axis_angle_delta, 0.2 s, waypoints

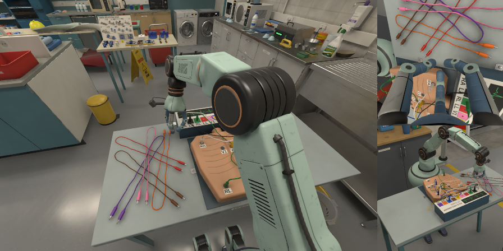R 477 161 137, -33 17 -93, 83 -42 -37, 20, tips 0 -18 147, 15 9 146, -16 9 147. Base. Head -13 46. Camera 57 192 587, 68 -16 -72, -22 -97 0

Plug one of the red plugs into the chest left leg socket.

position: -0.9 0.6 -0.8; rotation: 0.13 0.31 0.94 9.2; gripper: 2.1; thumb: 0.0 0.0 0.0; index: 0.1 0.1 0.0; middle: 0.0 0.0 0.0
base: 0.0 0.0 0.0
head: 0.1 0.0
